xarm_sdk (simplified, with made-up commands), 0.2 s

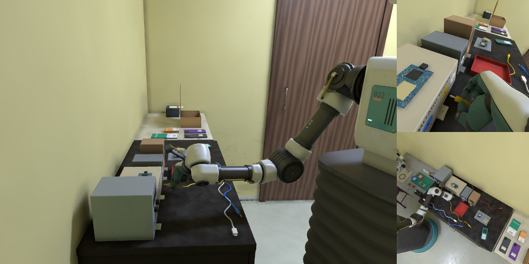R 529 -429 33, 42 -11 -90, -26 -97 0, 0, tips 18 35 106, 19 55 108, 7 45 63, -10 43 57, -22 42 52. Base. Camera 726 472 538, -31 -91 -30, -95 32 1
arm.set_servo_cartesian([528.7, -428.9, 33.0, 179.8, -25.5, -15.1])
arm.set_gripper_position(0)
arm.move_thumb(18.3, 35.1, 106.5)
arm.move_index(18.9, 54.8, 108.3)
arm.move_middle(6.6, 44.6, 63.3)
arm.move_ring(-10.1, 43.1, 56.8)
arm.move_little(-21.7, 41.5, 51.5)
base.move(0.0, 0.0, 0.0)

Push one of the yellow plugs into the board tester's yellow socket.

arm.set_servo_cartesian([531.3, -429.8, 33.2, 179.6, -25.7, -14.9])
arm.move_thumb(18.3, 38.1, 105.5)
arm.move_index(19.9, 50.8, 106.3)
arm.move_middle(6.6, 44.4, 63.6)
arm.move_ring(-10.6, 42.6, 56.3)
arm.move_little(-21.2, 41.5, 51.8)
base.move(0.1, 0.1, 0.0)
